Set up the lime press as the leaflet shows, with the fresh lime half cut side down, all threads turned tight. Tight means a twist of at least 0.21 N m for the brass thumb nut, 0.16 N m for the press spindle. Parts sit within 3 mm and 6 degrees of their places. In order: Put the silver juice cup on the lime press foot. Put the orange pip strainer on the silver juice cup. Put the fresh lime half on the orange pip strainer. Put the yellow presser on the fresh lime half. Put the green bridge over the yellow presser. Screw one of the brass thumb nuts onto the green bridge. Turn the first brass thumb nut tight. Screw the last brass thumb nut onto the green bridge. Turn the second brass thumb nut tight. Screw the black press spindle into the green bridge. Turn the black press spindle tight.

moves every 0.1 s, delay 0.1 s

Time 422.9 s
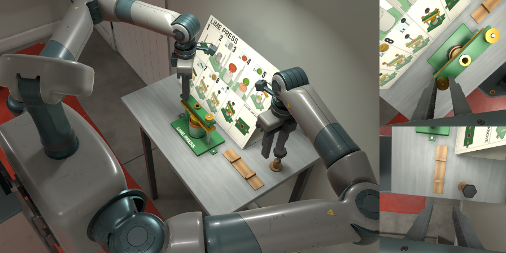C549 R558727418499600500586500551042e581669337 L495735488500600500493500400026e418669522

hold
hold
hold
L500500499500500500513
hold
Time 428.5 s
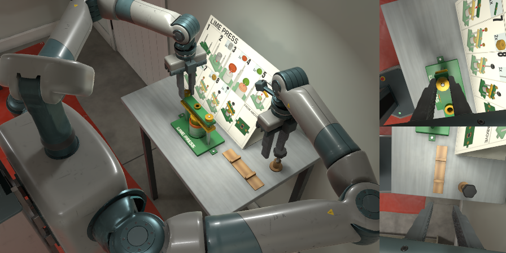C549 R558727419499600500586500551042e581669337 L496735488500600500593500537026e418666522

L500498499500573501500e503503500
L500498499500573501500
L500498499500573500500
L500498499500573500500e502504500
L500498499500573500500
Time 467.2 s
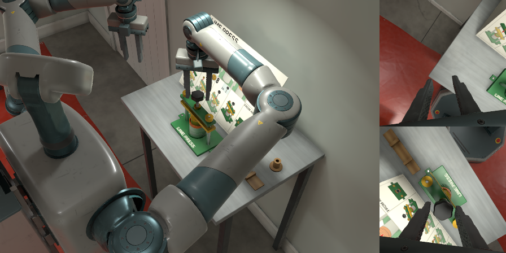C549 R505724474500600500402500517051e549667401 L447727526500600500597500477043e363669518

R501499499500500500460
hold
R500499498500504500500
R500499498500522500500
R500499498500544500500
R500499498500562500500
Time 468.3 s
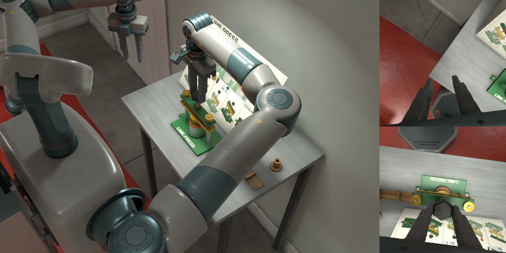C549 R505724474500600500456500590040e549665401 L447726526500600500597500477043e363669518

R501499498500575500500
R501499498500574500500
R501499498500574500500
R500499498500574500500
R500499498500575500500
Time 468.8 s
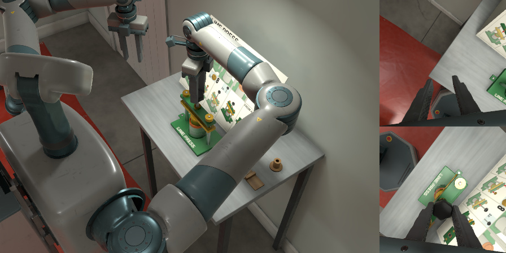C549 R505724474500600500552500585040e549663401 L447727526500600500597500477043e363669518

R500499498500575500500
R501499498500575500500
R501499498500574500500
R501499498500574500500
R501499498500574500500
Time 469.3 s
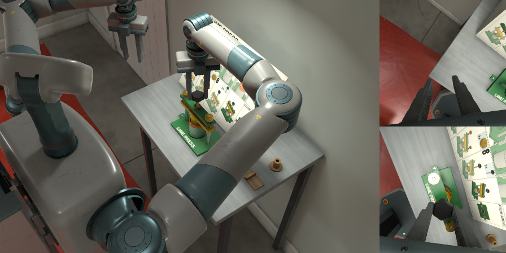C549 R505724474500600500600500501040e548661400 L447727526500600500597500477043e363669518

R501498498500575500500
R500498498500575500500
R500498498500575500500
R500498498500574500500
R500498498500574500500
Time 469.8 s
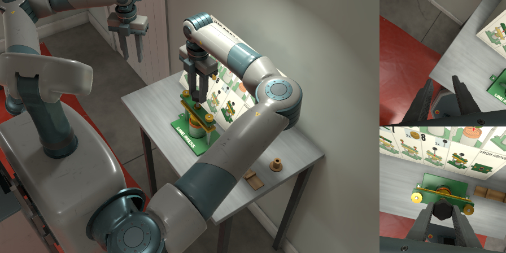C549 R505724474500600500554500416040e548657400 L447727526500600500597500477043e363669518

R500498498500574500500e495486501
R500498498500574500500
R501498498500571500500
R501498498500552500500
R501498498500531500500
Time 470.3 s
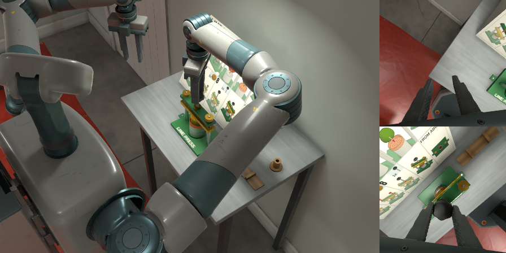C549 R505724474500600500468500405040e547652399 L447727526500600500597500477043e363669518

hold
hold
hold
hold
R500498499500499500513
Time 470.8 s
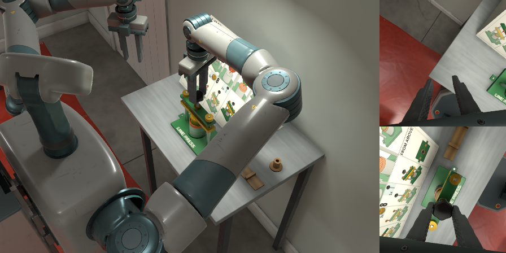C549 R505725474500600500436500423040e547651399 L447727526500600500597500477043e363669518

hold
hold
hold
R500499498500496500500
R500499498500478500500
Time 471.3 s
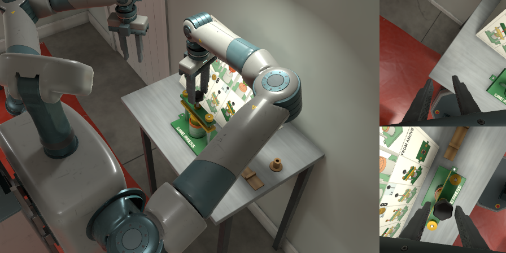C549 R505724474500600500436500423053e547651399 L447726526500600500597500477043e363669518

R500499498500456500500
R500499498500438500500
R500499499500430500500
R500499499500427499500
R500499499501426500500
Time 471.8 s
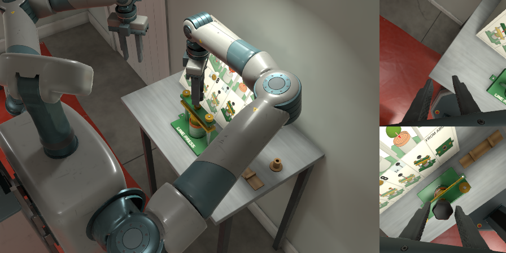C549 R505724474500600500486500401053e547653399 L447727526500600500597500477043e363669518

R499499498501426500500
R500499498500426500500
R500499498500426500500
R500499499500425500500
R500499499500425500500
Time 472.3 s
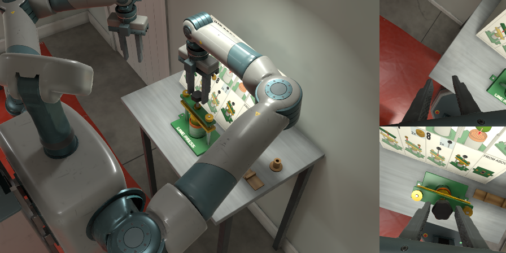C549 R505724473500600500576500435053e548658400 L447726526500600500597500477043e363669518

R499499499501425500500
R499499498500426500500
R500499498500426500500
R500499498500426500500
R500499499500426500500
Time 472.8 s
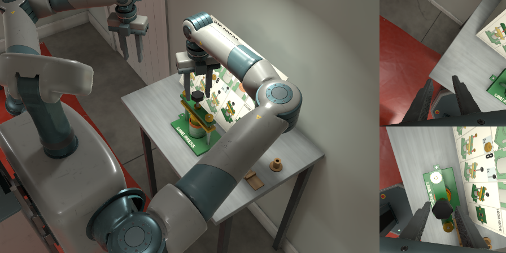C549 R505724473500600500596500530053e548661400 L447726526500600500597500477043e363669518

R500499498500426500500
R500500498500426500500
R500499498500425500500
R500499499500425500500
R500499499500425500500
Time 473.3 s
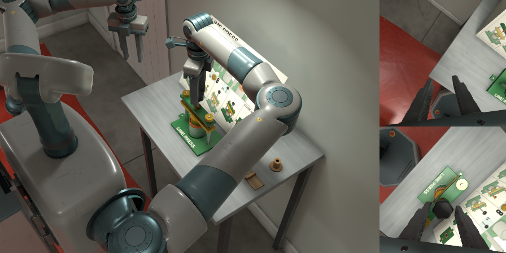C549 R505724473500600500536500593053e549664401 L447726526500600500597500477043e363669518

R499499499500426500500
R499499498500426500500
R499499498500426500500
R500499498500426500500
R500499499500429500500
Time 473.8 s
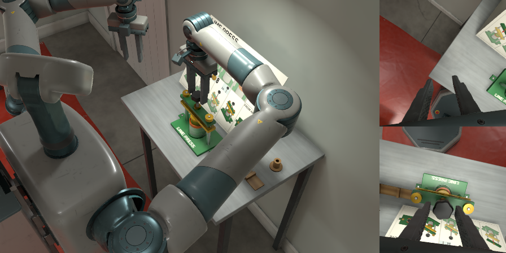C549 R505724474500600500440500580053e549666401 L447727526500600500597500477043e363669518

R500499499500448500500
R500499499500470500500
hold
R500499498500496500460
R500499498500499500460
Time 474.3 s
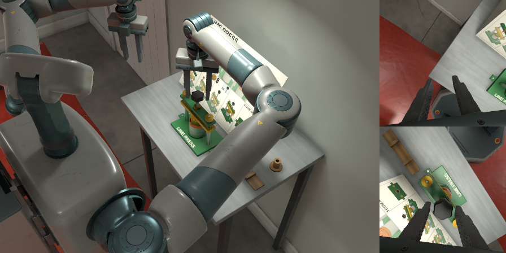C549 R505724474500600500402500518053e549667401 L447727526500600500597500477043e363669518

R500499498500500500460
R500499498500500500490
R500499498500504499490
R500499498500522499490
R500499498500544500500
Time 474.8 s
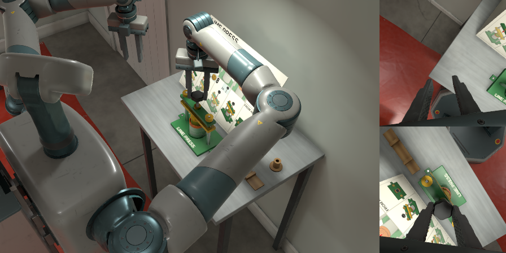C549 R505724474500600500402500518040e549667401 L447727526500600500597500477043e363669518

R500499498500562500500
R500499498500570500500
R500499498500573500500
R500499498500574500500
R500499498500574500500
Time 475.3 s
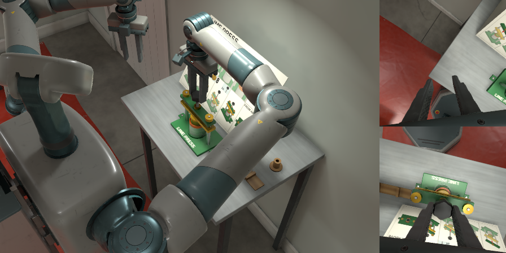C549 R505724474500600500447500585040e549666401 L447727526500600500597500477043e363669518

R500499498500574500500
R500499498500574500500
R500499498500575500500
R500499498500575500500
R500499499500575500500
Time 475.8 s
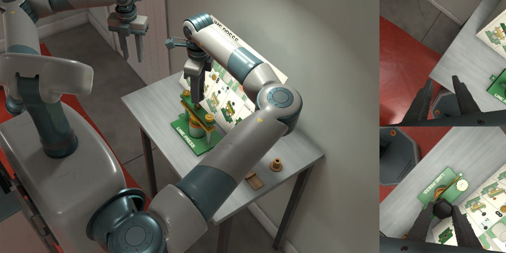C549 R505724474500600500543500590040e549664400 L447726526500600500597500477043e363669518

R500499499500574500500
R500499499500574500500
R500498499500574500500
R500498499500575500500
R500498499500575500500
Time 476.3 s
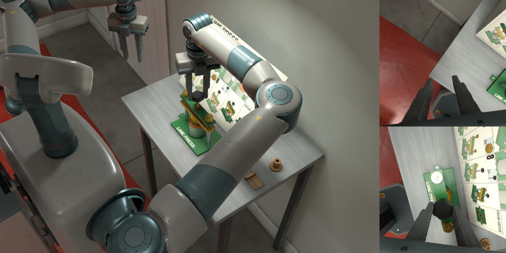C549 R505724473500600500599500512040e549661400 L447726526500600500597500477043e363669518

R500498499500575500500
R501498499500574500500
R501498499500574500500
R501498499500574500500
R501498499500575500500
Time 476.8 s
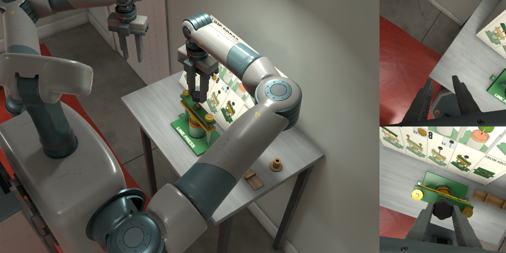C549 R505724473500600500563500423040e548658400 L447726526500600500597500477043e363669518

R501498499500575500500
R501498499500575500500
R501498499500574500500
R501498498500571500500
R501498498500552500500
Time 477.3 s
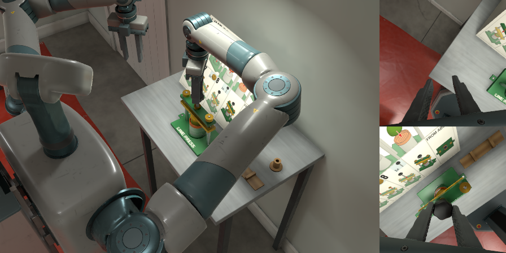C549 R505725474500600500478500402040e547654400 L447726526500600500597500477043e363669518

R501498498500531500500
hold
hold
hold
hold
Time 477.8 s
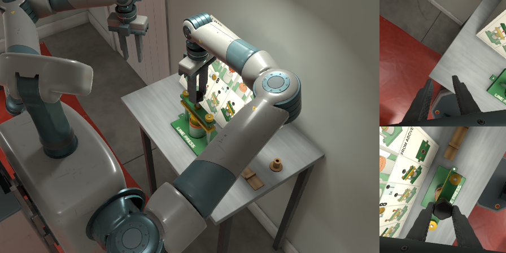C549 R505725474500600500436500423040e547652399 L447727526500600500597500477043e363669518

R501498498500499499513
hold
hold
R499499499500500500500
R499499499500497500500
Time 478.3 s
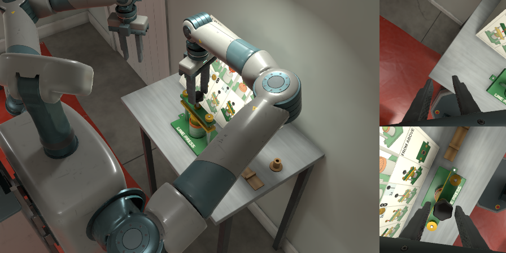C549 R505724473500600500437500423053e547652399 L447726525500600500597500477043e363669518

R499499499500479500500
R500499498500458500500
R500499498500441500500
R500499498500433500500
R500499498500431500500
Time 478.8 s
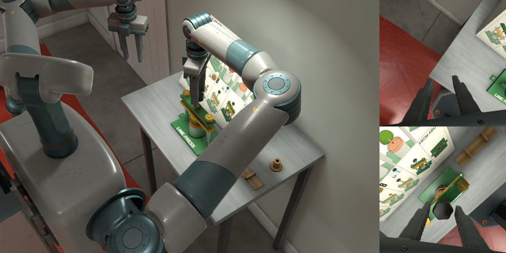C549 R505724474500600500474500403053e547653400 L447726526500600500597500477043e363669518

R500499499500430500500
R500499499500430500500
R500499499500430500500
R499499498500430500500
R500499498500430500500
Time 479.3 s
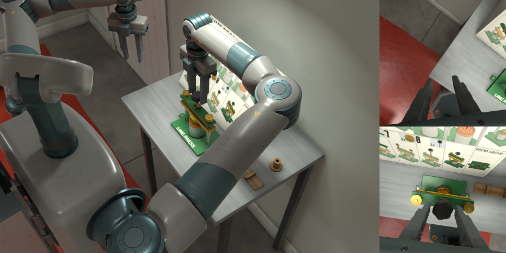C549 R505724474500600500563500423053e548657400 L447727526500600500597500477043e363669518

R500499498500430500500
R500499498500430500500
R500499499500430500500
R500499499500429500500
R500499499500429500500
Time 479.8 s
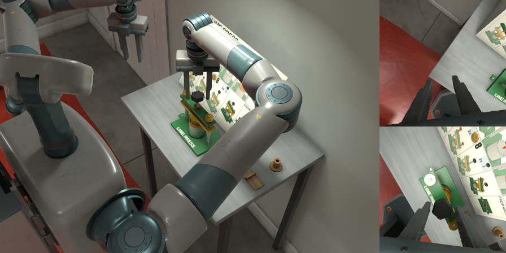C549 R505724473500600500600500497053e548661400 L447726526500600500597500477043e363669518

R499499498500429500500
R499499498500430500500
R500499498500430500500
R500499499500430500500
R500499499500430500500
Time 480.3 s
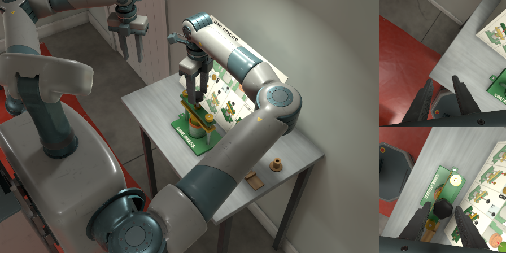C549 R505724473500600500560500580053e549663400 L447726526500600500597500477043e363669518

R500499499500430500500
R500499498500433500500
R500499498500451500500
R500499498500471500500
hold
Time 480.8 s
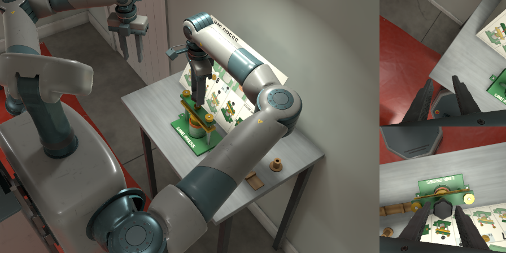C549 R505724474500600500470500595053e549665401 L447727526500600500597500477043e363669518

R500499499500496500460
R499499499500499500460
R499499498500500500460
R500499498500501500490
R500499498500504500490
R500499498500522500490
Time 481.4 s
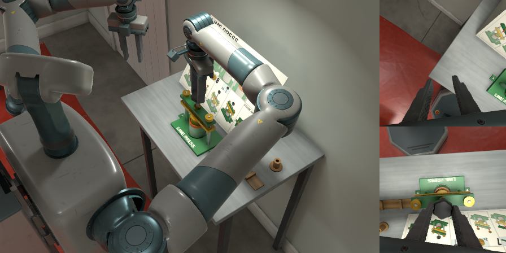C549 R505724474500600500464500593040e549665401 L447727526500600500597500477043e363669518

R500499498500543500500
R500499498500560500500
R499499498500568500500
R499499498500571500500
R499499499500572500500
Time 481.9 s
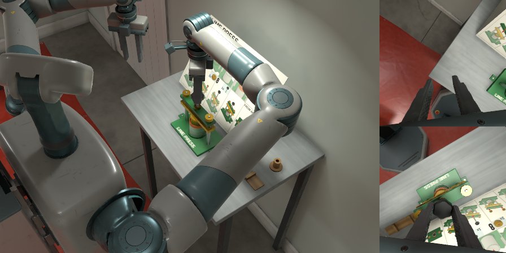C549 R505724474500600500517500599040e549664401 L447726526500600500597500477043e363669518

R500499499500572500500
R500499499500572500500
R500499499500572500500
R500499499500572500500
R500499499500572500500
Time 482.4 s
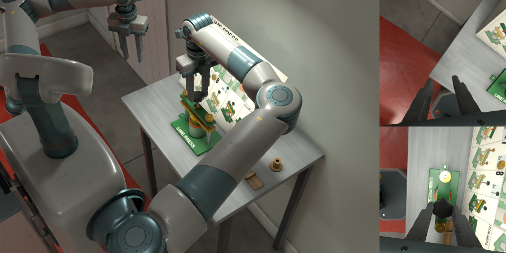C549 R505724473500600500591500542040e549662400 L447726525500600500597500477043e363669518

R500499499500572500500
R500499499500572500500
R501499499500572500500
R501499499500573500500
R501499499500573500500
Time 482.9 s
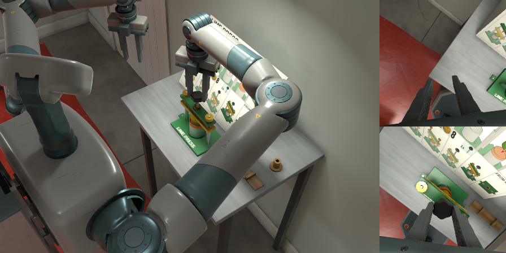C549 R505724473500600500586500448040e548659400 L447726526500600500597500477043e363669518

R501499499500573500500
R501499499500572500500
R501499499500572500500
R501499499500568500500
R502498499500551499500
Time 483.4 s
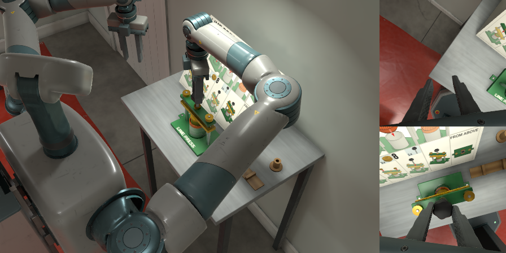C549 R504724474500600500515500401040e548656400 L447727526500600500597500477043e363669518

hold
hold
R501498498
hold
hold
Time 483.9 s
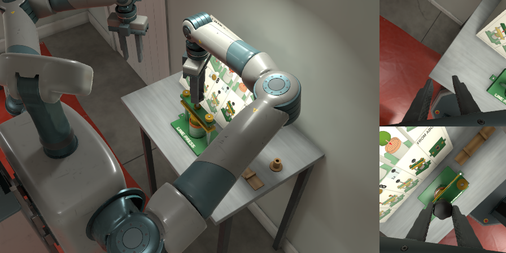C549 R505724474500600500463500407040e547654400 L447726526500600500597500477043e363669518

R501498498500502500516
hold
hold
hold
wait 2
R499500499
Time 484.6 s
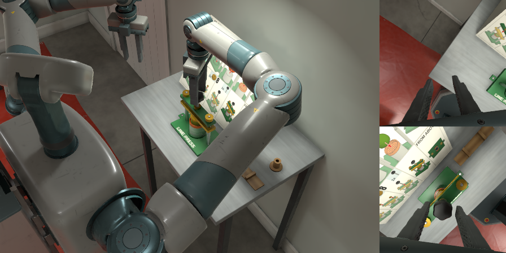C549 R505724473500600500461500408056e547654399 L447726525500600500597500477043e363669518

hold
hold
hold
hold
R500490498
R500480498501499500500
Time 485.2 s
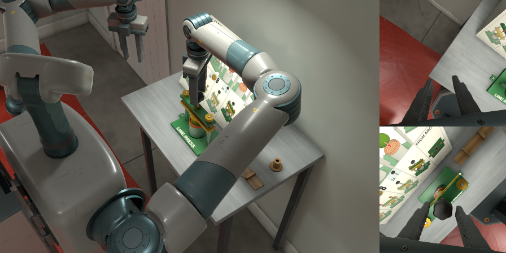C549 R505724474500600500461500408056e547654400 L447727526500600500597500477043e363669518

R500465497501495500500
R500456493500490500500
R502455482500484500500
R504460469500480500500
R507470454500478500500
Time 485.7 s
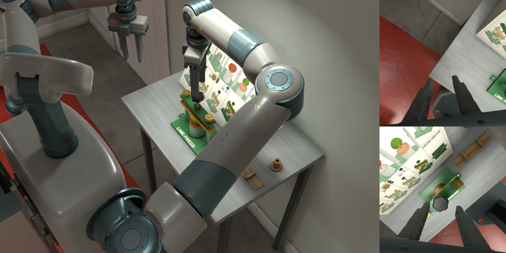C549 R505711471500600500471500404056e547647398 L447727526500600500597500477043e363669518

R508479442500478500500
R509486435500478500500
R509490433500478500500
R509492436499479500500
R508493441499481500500
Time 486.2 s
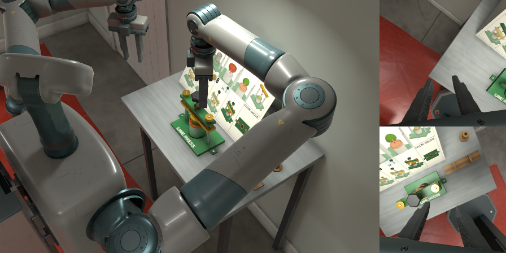C549 R508704449500600501501501400056e558643382 L447726525500600500597500477043e363669518

R506494451499484500500
R505495461499488500500
R503497475
hold
R500499494499498500500
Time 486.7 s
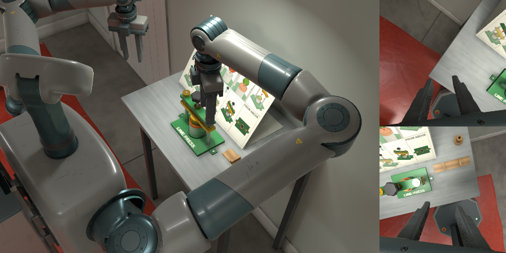C549 R511702434500600501518501402056e566643369 L447726525500600500597500477043e363669517

hold
hold
hold
hold
hold
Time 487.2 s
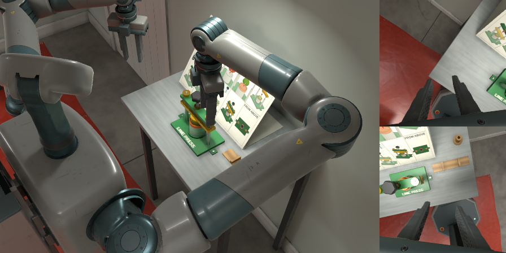C549 R511702432500600500520500402056e566643369 L447727526500600500597500477043e363669518

hold
hold
hold
hold
